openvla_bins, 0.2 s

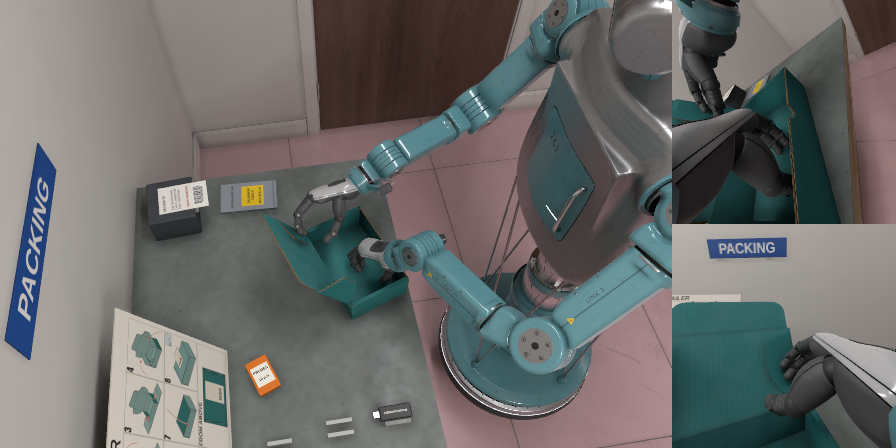R -44 23 1294, -28 94 19, -96 -26 -10, 40, tips 15 21 124, 21 80 121, 4 72 125. L 81 108 1356, -6 61 79, 78 52 -34, 45, tips 15 -17 124, 21 -78 125, 4 -75 125. Base. Camera 1211, -2 -55 -84

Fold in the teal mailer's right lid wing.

127 129 128 128 128 128 97 128 128 128 128 125 130 128 128 128 128 128 128 128 128 128 125 128 128 128 128 129 128 128 128 128 128 128 128
